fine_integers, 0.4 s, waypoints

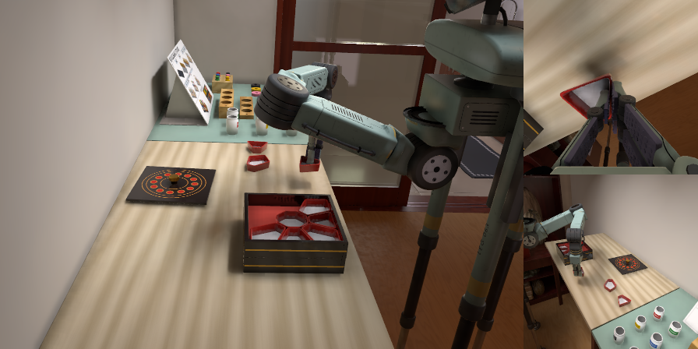R 434 -308 83, 5 7 -100, -54 -84 -9, 2. Base. Camera 650 952 621, -5 -90 -43, -100 3 4
43387,-30763,8281,-29367,8562,-408,219,0,0,0

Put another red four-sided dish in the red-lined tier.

50000,-17156,12437,-29643,7204,-317,1,0,-19,0
